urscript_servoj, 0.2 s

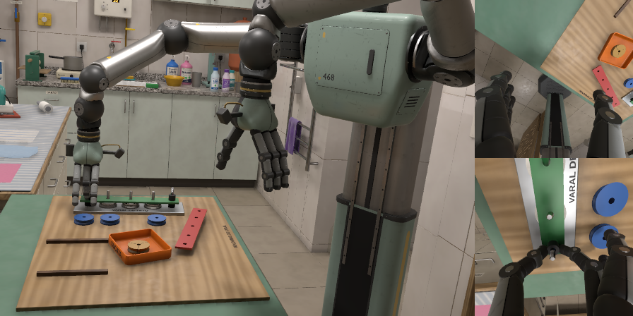R joints 89 53 -119 65 -63 11 49, 565 -506 59, 0 -1 -100, 56 83 -1, 15, tips 0 -18 145, 23 84 142, 0 15 146, -23 83 142. L joints 117 15 -118 95 -68 24 -102, 541 63 262, 0 0 -100, 0 -100 0, 126, tips 0 76 145, 23 -74 147, 0 -74 147, -23 -74 147. Torso joints 873. Base. Camera 1247 709 527, -70 -67 -24, -71 70 9
servoj([1.5614, 0.9245, -2.0786, 1.1334, -1.0926, 0.1964, 0.8588]) # right
rq_move(225) # right
set_thumb([0.000, -0.018, 0.145]) # right
set_index([0.023, 0.084, 0.142]) # right
set_middle([0.000, 0.015, 0.146]) # right
set_ring([-0.023, 0.083, 0.142]) # right
servoj([2.0471, 0.2572, -2.0561, 1.6556, -1.1789, 0.4261, -1.7716]) # left
rq_move(0) # left
set_thumb([0.000, 0.076, 0.145]) # left
set_index([0.023, -0.074, 0.147]) # left
set_middle([0.000, -0.074, 0.147]) # left
set_ring([-0.023, -0.074, 0.147]) # left
set_torso([0.873])
set_base([0.000, 0.000, 0.0000])

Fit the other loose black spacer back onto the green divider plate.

servoj([1.5619, 0.9250, -2.0786, 1.1348, -1.0932, 0.1956, 0.8594]) # right
rq_move(253) # right
set_middle([0.000, 0.014, 0.147]) # right
set_ring([-0.023, 0.084, 0.142]) # right
set_base([0.000, 0.000, -0.0002])
